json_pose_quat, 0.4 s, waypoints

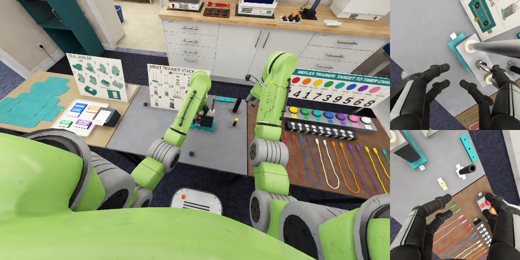R 637 -191 273, 26 0 -97, 84 -49 23, 63, tips 18 -13 146, 18 66 147, -18 66 147, -18 -13 147. L 539 79 200, 10 2 -99, 80 -59 7, 80, tips 19 79 144, 18 -18 146, -18 -18 147, -18 18 147. Base. Camera 107 15 795, 49 10 -87, 19 -98 0
{"right": {"position": [0.637, -0.191, 0.273], "rotation": [0.066, 0.855, 0.502, 0.114], "gripper": 0.063, "thumb": [0.018, -0.013, 0.146], "index": [0.018, 0.066, 0.147], "middle": [-0.018, 0.066, 0.147], "ring": [-0.018, -0.013, 0.147]}, "left": {"position": [0.539, 0.079, 0.200], "rotation": [0.016, 0.892, 0.450, 0.049], "gripper": 0.080, "thumb": [0.019, 0.079, 0.144], "index": [0.018, -0.018, 0.146], "middle": [-0.018, -0.018, 0.147], "ring": [-0.018, 0.018, 0.147]}, "base": [0.000, 0.000, 0.000]}

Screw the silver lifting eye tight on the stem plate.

{"right": {"position": [0.636, -0.190, 0.260], "rotation": [0.087, 0.830, 0.543, 0.092], "gripper": 0.062, "thumb": [0.018, -0.024, 0.146], "index": [0.018, 0.053, 0.147], "middle": [-0.018, 0.052, 0.147], "ring": [-0.018, -0.024, 0.147]}, "left": {"position": [0.543, 0.085, 0.199], "rotation": [0.010, 0.903, 0.427, 0.043], "gripper": 0.054, "thumb": [0.010, 0.051, 0.149], "ring": [-0.018, 0.018, 0.146]}}
